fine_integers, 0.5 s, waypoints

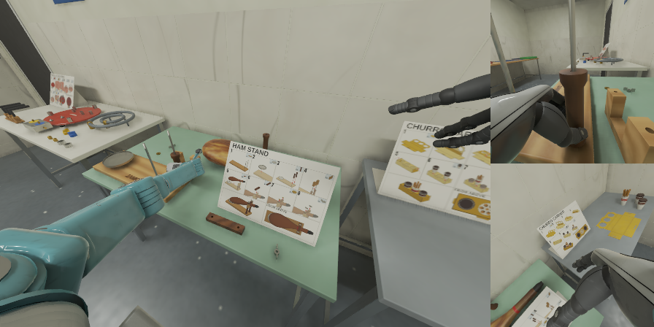R 523 -118 496, 50 55 -67, 36 -83 -42, 96, tips 15 -12 123, 21 106 124, 4 106 125. L 595 627 71, 52 42 -75, 49 -86 -14, 23, tips 19 -25 125, 21 -64 125, 5 -63 124. Base. Head 26 37. Camera 147 38 616, 72 35 -61, 43 -90 0
52321,-11796,49585,-24431,-2863,-8268,9600,1501,-1201,12308,2122,10563,12425,404,10632,12533,59487,62659,7074,-26065,-6140,-9188,2303,1913,-2536,12488,2091,-6370,12536,450,-6307,12422,0,0,0,4500,6497

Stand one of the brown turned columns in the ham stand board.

52207,-11862,49586,-24412,-2866,-8289,9600,1500,-1198,12308,2123,10560,12426,403,10630,12534,59480,62646,6655,-25925,-6073,-9289,844,1881,-3344,12286,2043,-6023,12388,452,-5906,12220,-3,30,2,4489,6497
